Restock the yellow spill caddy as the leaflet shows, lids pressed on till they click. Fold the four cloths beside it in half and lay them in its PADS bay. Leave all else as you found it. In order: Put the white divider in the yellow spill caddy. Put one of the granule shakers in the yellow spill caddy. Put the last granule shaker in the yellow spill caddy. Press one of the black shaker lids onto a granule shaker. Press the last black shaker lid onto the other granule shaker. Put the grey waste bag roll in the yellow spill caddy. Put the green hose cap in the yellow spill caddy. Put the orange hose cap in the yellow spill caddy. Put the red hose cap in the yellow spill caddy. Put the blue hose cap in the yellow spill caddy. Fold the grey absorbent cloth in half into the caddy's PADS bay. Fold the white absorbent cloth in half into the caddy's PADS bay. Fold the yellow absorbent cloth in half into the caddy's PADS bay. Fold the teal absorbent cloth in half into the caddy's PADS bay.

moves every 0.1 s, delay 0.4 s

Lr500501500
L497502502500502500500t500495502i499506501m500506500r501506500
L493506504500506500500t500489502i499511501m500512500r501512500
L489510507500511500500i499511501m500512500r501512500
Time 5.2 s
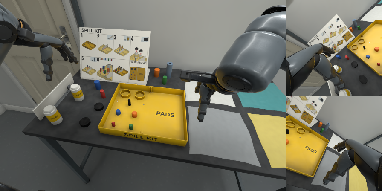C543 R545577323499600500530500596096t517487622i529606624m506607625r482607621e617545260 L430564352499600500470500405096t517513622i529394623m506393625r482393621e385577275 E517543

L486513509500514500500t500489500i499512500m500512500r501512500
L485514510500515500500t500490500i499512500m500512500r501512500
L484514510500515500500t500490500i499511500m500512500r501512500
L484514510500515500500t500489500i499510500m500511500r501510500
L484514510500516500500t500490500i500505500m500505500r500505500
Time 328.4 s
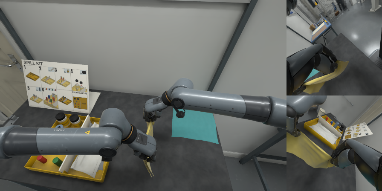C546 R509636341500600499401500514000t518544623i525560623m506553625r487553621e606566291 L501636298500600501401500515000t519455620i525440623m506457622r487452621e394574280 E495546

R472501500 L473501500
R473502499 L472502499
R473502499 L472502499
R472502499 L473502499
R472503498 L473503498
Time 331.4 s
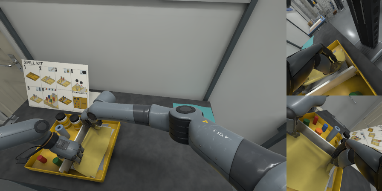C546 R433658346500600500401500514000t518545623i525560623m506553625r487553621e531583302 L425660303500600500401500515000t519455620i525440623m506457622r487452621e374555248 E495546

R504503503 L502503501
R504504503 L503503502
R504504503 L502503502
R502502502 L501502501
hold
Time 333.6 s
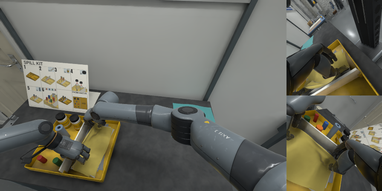C546 R436660348500600500401500514025t517526623i525568625m506568624r486567621e532584303 L427661304500600500401500515026t517474624i525432624m506432625r486432621e374557249 E495546

R500490500 L501490499
R501490500 L502490499
R502487499e508492507 L504487499
R504483499 L506483499
R505480499 L508481499
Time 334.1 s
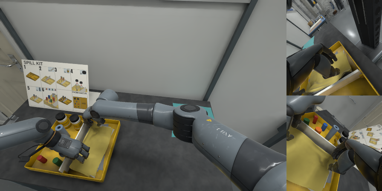C546 R435656348500600500401500514026t517526623i525568625m506568624r486567621e534583304 L427657304500600500401500514026t517474624i525432624m506432625r486432621e374554248 E495546

R505481499 L508481499
R505481499 L508481499
R504482499 L506483499
R502489500 L504490499
hold
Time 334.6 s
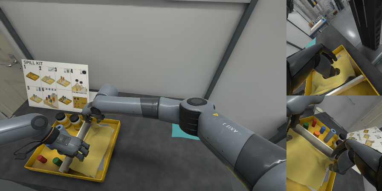C546 R437648347500600500401500514026t517526623i525568625m506568624r486567621e539579307 L430649303500600500401500514026t517474624i525432624m506432625r486432621e373550246 E495546

L500499500
hold
hold
hold
R510499502t500494501i501506500m500506500r499507500 L510499502t500505500i500495500m500494500r499494500
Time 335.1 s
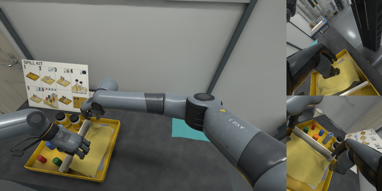C546 R438641347500600500401500514026t517526623i525568625m506568624r486567621e543577309 L433642303500600500401500514026t517474624i525432624m506432625r486432621e373546245 E495546

R521498505t500488501i501511500m500512500r499512500 L520499506t500511500i501489500m500489500r499489500e502506512
R530498509i501511500r499511500 L529498509t500511500i501489500m500489500r499489500e503509516
R536498511 L535497510e503512518
R538498511 L537496510e505512520
R537497510r500501500 L537496511
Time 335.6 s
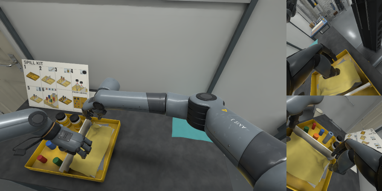C546 R442641348500600500401500514031t517523624i526571625m506571624r485571621e545577309 L436642304500600500401500514031t517477624i526429624m506429625r485429621e374547246 E495546

R537497509 L536496511t500501500
R537498510 L536497510
R537498511 L536497510
R537497510 L536497510
R537497510e525493496 L537497510
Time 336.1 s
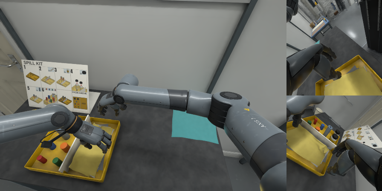C546 R461640353500600500401500514049t517514624i527580625m506580624r484580621e561577310 L454640309500600500401500515049t517486624i527420624m506420625r484420621e376553256 E495546

R537497510e524492495 L537496510
R537497510e523495493 L536496510500500499500
R537497510e521495493 L536497510
R537498510e519496493 L537497509
R538497510e519495492 L537497510
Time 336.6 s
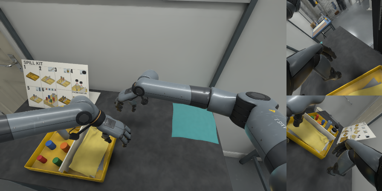C546 R481638359500600500401500514050t517514624i527580625m506580624r484580621e576574307 L475639315500600500401500515050t517486624i527420624m506420625r484420621e383562270 E495546

R538497510e518495492 L536497510
R537497510500501500500e517495492 L536497509500501500500
R537498509e516494492 L536497510
R537497510 L537497510
R537497511 L537497510e530502518
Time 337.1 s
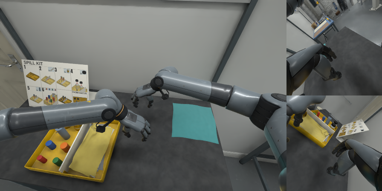C546 R502637365500600500401500514050t517514624i527580625m506580624r484580621e588572303 L495637321500600500401500515050t517486624i527420624m506420625r484420621e395568283 E495546

R537497510 L536497509e531501517
R537497509 L536497509e531502514
R537497510 L536497509e533502513
R537497510500501500500 L537496510
R537497510 L536497510
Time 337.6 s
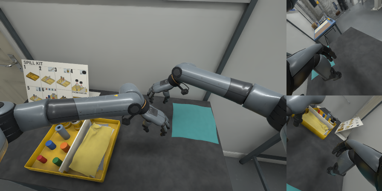C546 R523635370499600500401500515050t517514624i527580625m506580624r484580621e596569299 L515635326500600499401500516050t517486624i527420624m506420625r484420621e411571295 E495546

R537497510 L536497510501501499500
R538498510 L536497509
R537497510 L537497509
R537497509 L537497510500500500500
R537497509500501499500e499495503 L536496510
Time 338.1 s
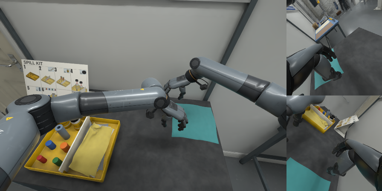C546 R543634376499600500401499516050t517514624i527580625m506580624r484580621e601567296 L535634332500600499401500516050t517486624i527420624m506420625r484420621e430571302 E495546

R537497510e497493504 L536497509
R536497510 L536497509e546491494
R535498509 L535497509e549483492
R527498507 L527498508e543484491
R517499504 L517499505e530489492
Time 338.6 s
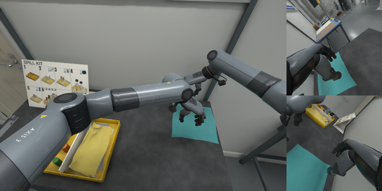C546 R564632381499600500401500517050t517514624i527580625m506580624r484580621e601567295 L556632337500600499401500517050t517486624i527420624m506420625r484420621e453571303 E495546

R508499502 L507499502
R501499501
L498499501500500499500
hold
hold
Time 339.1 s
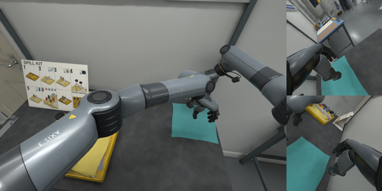C546 R578631385499600499401499517050t517514624i527580625m506580624r484580621e597565299 L570632341499600500401500517050t517486624i527420624m506420625r484420621e476564298 E495546

hold
hold
R500501499 L500501499
R499506500e501507499 L500506500e502505499
R499513500e500514500 L500513500e501513500
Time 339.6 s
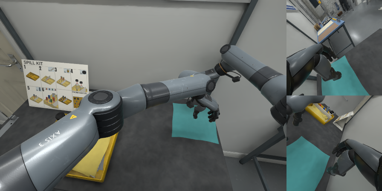C546 R579631385500600499401500517050t517514624i527580625m506580624r484580621e597565299 L570631341500600500401500517050t517486624i527420624m506420625r484420621e477564298 E495546

R500519500e500519500 L500519500e500519500
R501524501e499521500 L500524500e502522498
R500524500e498522501 L500524500e503522498
R499519500e500519500 L500519500e501519499
R499518500e501519500 L499519500e500519500
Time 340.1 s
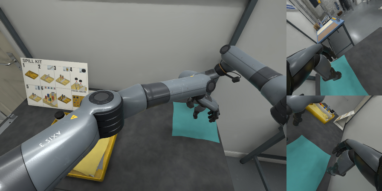C546 R579632385500600499401500517050t517514624i527580625m506580624r484580621e597564300 L571632341500600500401500517050t517486624i527420624m506420625r484420621e477563298 E495546

R500519500e501520500 L499520499e500520500
R500520500e501520500 L500520500e500520500
R500520500e501520500 L500520500e501521500
R500519500e501520499 L500519500e500520500
R500519499e501520500 L500518500e500519500
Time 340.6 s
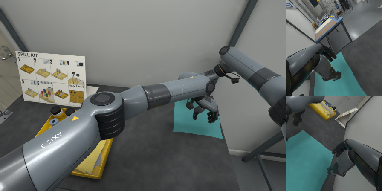C546 R579633385500600500401500517050t517514624i527580625m506580624r484580621e596565300 L571633341500600500401500517050t517486624i527420624m506420625r484420621e478564297 E495546

R500519499e501520500 L499519500e500519500
R500518500e500519500 L500519500e500519500
R499516500e501518500 L500516500e499518501
R500511500e503515499 L500511500e498515502
hold
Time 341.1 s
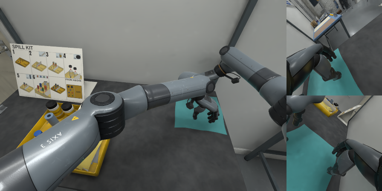C546 R579633385500600499401500517050t517514624i527580625m506580624r484580621e596565300 L571633342500600500401500517050t517486624i527420624m506420625r484420621e478564297 E495546

hold
hold
hold
hold
R500502500 L500501500
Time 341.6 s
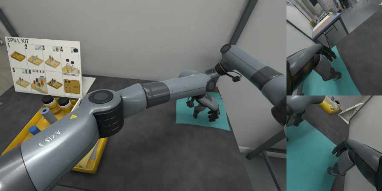C546 R579631385500600499401500517050t517514624i527580625m506580624r484580621e597565299 L571631342500600500401500517050t517486624i527420624m506420625r484420621e477564298 E495546

R501505500 L501505500
R502508501 L501508500
R502510501 L502510500
R502510501 L502511501
R502511500 L502511501
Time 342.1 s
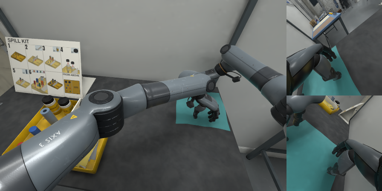C546 R579632385500600499401500517050t517514624i527580625m506580624r484580621e597565299 L571632342500600500401500517050t517486624i527420624m506420625r484420621e477564298 E495546

R502509500 L501509501
R501506500 L501506500
R500500500 L500500500m500499500
hold
R500500500
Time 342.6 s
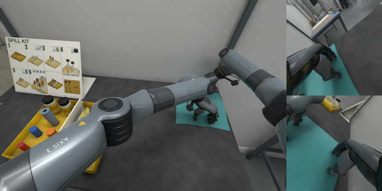C546 R580637386500600499401500517050t517514624i527580625m506580624r484580621e594567301 L572637342500600500401500517050t517486624i527420624m506421625r484420621e483566294 E495546

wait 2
R500496500 L501496499
R500492500 L501492499
R500490499 L500490500e495492505
R499491499 L500491499e496491505
Le498494503
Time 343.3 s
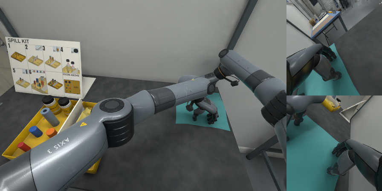C546 R580637386500600499401500517050t517514624i527580625m506580624r484580621e593568301 L572637342500600500401500517050t517487624i527420624m506420625r484420621e483566293 E495546

R500498500
hold
L500499500
hold
hold
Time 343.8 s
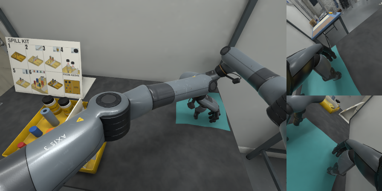C546 R580634386500600499401500517050t517514624i527580625m506580624r484580621e596566300 L572633342500600500401500517050t517487624i527420624m506420625r484420621e481563296 E495546

L500499500
Re501502500 Le498503502
Re503505499 Le496505503
R500499500e505507498 Le494506505
R500498500e505508498 Le494506505
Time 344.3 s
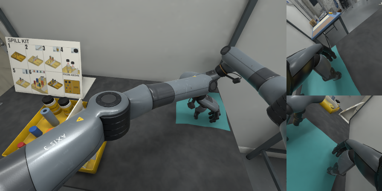C546 R580633386500600499401500517050t517514624i527580625m506580624r484580621e596566300 L572633342500600500401500517050t517487624i527420624m506420625r484420621e481563296 E495546

Re505510498 L500499500e494508505
Re505511498 Le494508505
Re505511498 Le494509505
Re505511498 Le494510505
Re504512498 Le495510504
